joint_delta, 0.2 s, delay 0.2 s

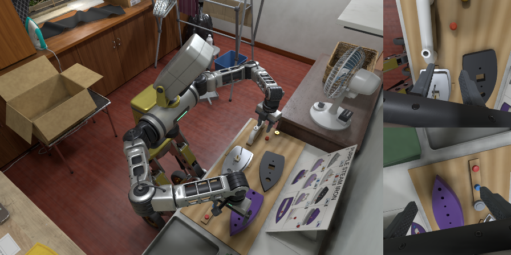R joints 107 43 -96 88 -78 96 -44, 488 -222 170, 0 0 -100, -100 2 0, 110. L joints 94 58 -78 108 97 -103 -54, 414 259 158, 0 -1 -100, 97 -26 1, 44. Torso joints 325. Base. Camera 602 -630 1065, -39 56 -74, 82 57 0

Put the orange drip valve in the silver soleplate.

R501500500500500500500500 L428565486447430559311500 B500500500
